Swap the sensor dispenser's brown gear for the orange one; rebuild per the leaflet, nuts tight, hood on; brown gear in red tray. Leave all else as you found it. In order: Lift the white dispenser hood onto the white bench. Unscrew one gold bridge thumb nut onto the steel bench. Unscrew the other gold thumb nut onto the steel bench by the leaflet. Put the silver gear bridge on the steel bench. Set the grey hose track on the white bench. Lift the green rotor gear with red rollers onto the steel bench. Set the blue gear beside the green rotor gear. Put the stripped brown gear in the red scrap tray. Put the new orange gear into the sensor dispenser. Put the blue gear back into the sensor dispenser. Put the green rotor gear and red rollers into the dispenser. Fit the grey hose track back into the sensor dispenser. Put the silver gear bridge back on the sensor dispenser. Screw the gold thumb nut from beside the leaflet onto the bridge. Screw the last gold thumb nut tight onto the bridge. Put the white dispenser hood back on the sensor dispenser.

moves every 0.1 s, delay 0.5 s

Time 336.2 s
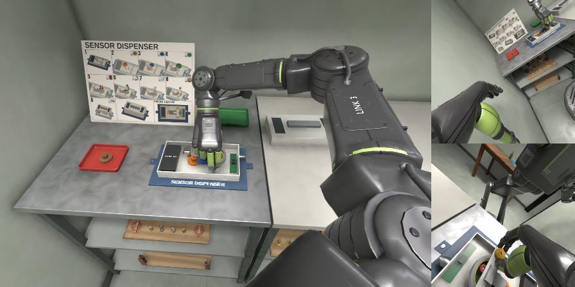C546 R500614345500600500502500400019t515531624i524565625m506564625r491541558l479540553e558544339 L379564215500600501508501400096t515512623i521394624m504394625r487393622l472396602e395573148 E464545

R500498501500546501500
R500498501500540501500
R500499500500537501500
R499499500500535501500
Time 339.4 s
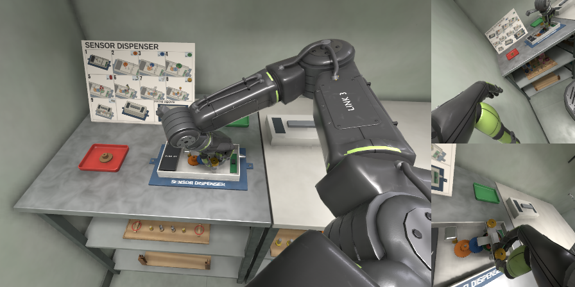C546 R500614345500600500568500573022t515529624i524565625m506566625r490543556l478542551e552542340 L379564215500600501508501400096t515512623i521394624m504394625r487393622l472396602e395573148 E464545

R502499501501450500500 Le499502503
R501499501500454501500m500503501
R501500501500458501500m500501500
R501500501500462501500t501499500r500500503l500499504
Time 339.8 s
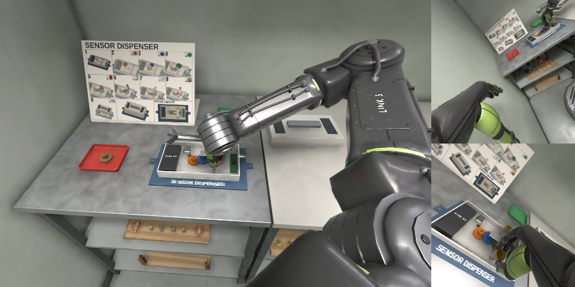C545 R500614345500600499498501600025t514527624i524568625m506567625r490543556l478542551e569541335 L379564215500600501508501400096t515512623i521394624m504394625r487393622l472396602e395573148 E464545

R501499502500466501500r500499504l500499503
R500499502500469500500t501499500r500498507l501498505
R500499502500469500500t500499500m500501500r500499504l500500503e500504501
R500499502500468500500r500501503l500501503
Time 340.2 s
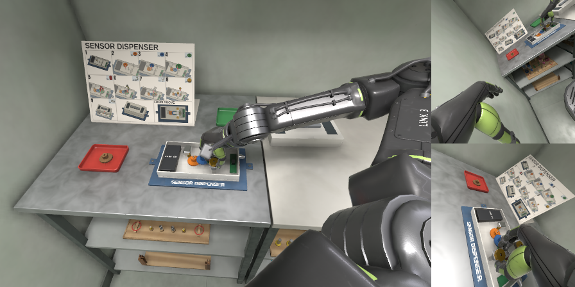C546 R500614345501600500432501574027t514526624i524568625m506569625r490543556l478542551e589544325 L379564215500600501508501400096t515512623i521394624m504394625r487393622l472396602e395574149 E464545

R501500501501467500500r500500502l500500502
R500500500501466500500r500500502
R500500500500461500500
R499499500500455500500r500499501l501500501
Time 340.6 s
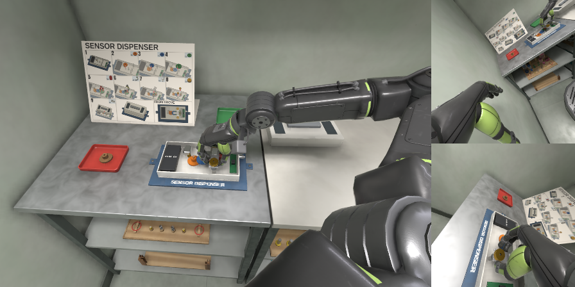C546 R500614345501600500405501530028t515525624i524568625m506568625r490541562l478540555e593545321 L379564215500600501508501400096t515512623i521394624m504394625r487393622l472396602e395574149 E464545

R499499500500451500500r500499501
R499500500501450500500r500499501
R500500500501450500500l500499501e457497520
R500500499501449499500
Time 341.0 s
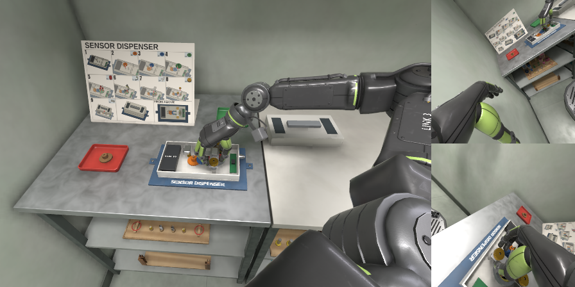C546 R501614345501600500401501488029t515525624i524568625m506569625r490541564l478540558e590546324 L379564215500600501508501400096t515512623i521394624m504394625r487393622l472396602e394573149 E464545

R500500500501449499500
R499500500501448500500e456498512
R497500500501449500500t491500500
R495500500501448500500
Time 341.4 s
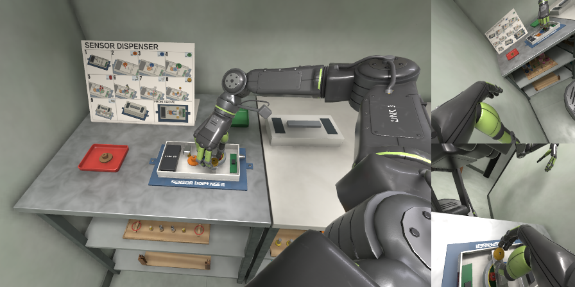C546 R500614345499600500440500420029t515525624i524568625m506569625r490540566l479540559e577546332 L379564215500600501508501400096t515512623i521394624m504394625r487393622l472396602e395573148 E464545

R494500500501447500500t486497501e466496504
R492501499501448501500t481493502e472493502
R498500500501457499500t490496500e481495501
R502499500501469499500t499500500
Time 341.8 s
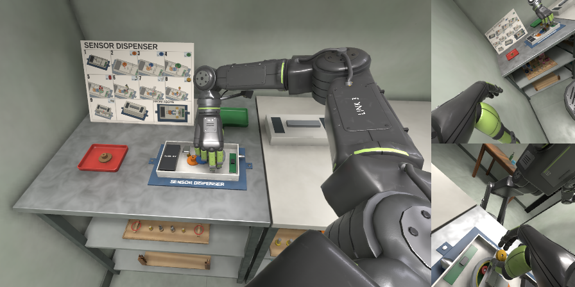C546 R501614345500600500512500401028t527526624i524568625m506569625r490540566l478539560e559545339 L379563215500600501508501400096t515512623i521394624m504394625r487393622l472396602e394573149 E464545

R503499500501483500500t503501500
R502500500
hold
hold
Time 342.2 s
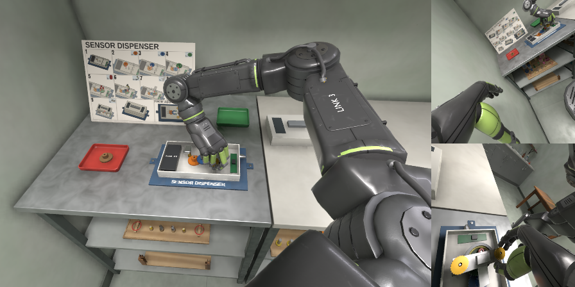C546 R500614345499600499571500430029t515525624i524568625m506569625r490540566l478539560e546543340 L379564215500600501508500400096t515512623i521394624m504394625r487393622l472396602e395573148 E464545

Rt501506500i500495500m500496500
hold
Rt500505500i500495500m500496500
Rt500505500i500501500m500496500
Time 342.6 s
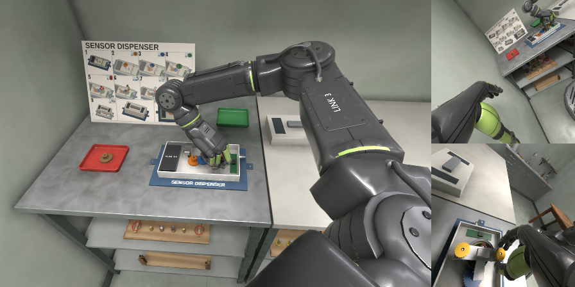C546 R500614345500600500589500454030t514524625i524569625m506569625r490540566l478539560e544543340 L379564215500600501508501400096t515512623i521394624m504394625r487393622l472396602e395574148 E464545

Rt500502499i500498499m500499500
Rt501506498i499496499m500499499r500500499l500500499
R501500500500502500500i499495499m500498499r500500497l501500497
R501500500500519500500t501507498i499495499m500497499
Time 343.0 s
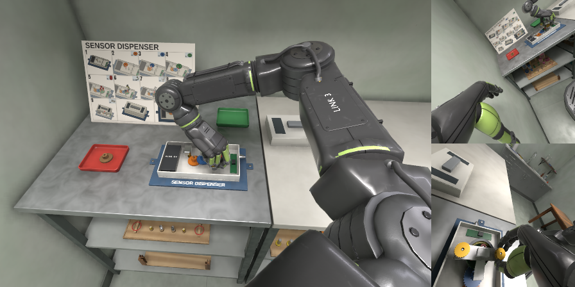C546 R500614345500600500588500453023t515528625i524566626m506567625r490540566l478539560e544543340 L379564215500600501508501400096t515512623i521394624m504394625r487393622l472396602e395574148 E464545

R501499500500540501500r500500497l501501497e511504500
R501499500499550501500t501507498i499495499m500496499r500500497
R501499500499551501500r500500497l500500498e525505498
R501499500499551501500m500497499r500500497l500500498
R501499500500551501500r500500497l500501498e535501494
